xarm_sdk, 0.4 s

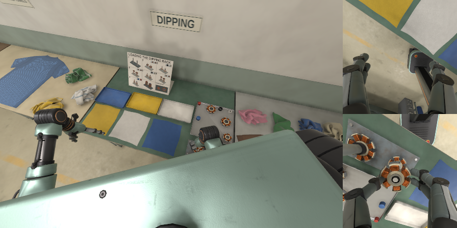R 245 -226 133, 0 0 -100, -1 100 0, 54, tips 0 -42 145, 12 30 147, -12 30 146. L 430 402 233, 0 0 -100, 0 -100 0, 126, tips 0 75 145, 12 -74 147, -12 -74 147. Base. Camera 115 -15 874, 47 -11 -88, -23 -97 0
right.set_servo_cartesian([245.1, -225.6, 133.4, -179.9, 0.1, -179.6])
right.set_gripper_position(366)
right.move_thumb(0.0, -41.6, 145.1)
right.move_index(11.5, 29.7, 146.7)
right.move_middle(-11.5, 29.9, 146.2)
left.set_servo_cartesian([429.5, 401.6, 233.1, -179.9, 0.1, 0.0])
left.set_gripper_position(850)
left.move_thumb(0.0, 75.1, 145.5)
left.move_index(11.5, -74.1, 146.5)
left.move_middle(-11.5, -74.1, 146.5)
base.move(0.0, 0.0, 0.0)

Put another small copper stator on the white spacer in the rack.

right.set_servo_cartesian([245.3, -224.9, 123.6, -179.9, 0.2, -179.6])
right.set_gripper_position(268)
right.move_thumb(0.0, -21.2, 141.6)
right.move_index(11.5, 14.9, 142.7)
right.move_middle(-11.5, 14.6, 142.5)
left.set_servo_cartesian([429.7, 401.8, 232.9, -180.0, 0.1, 0.0])
base.move(0.0, 0.1, 0.0)
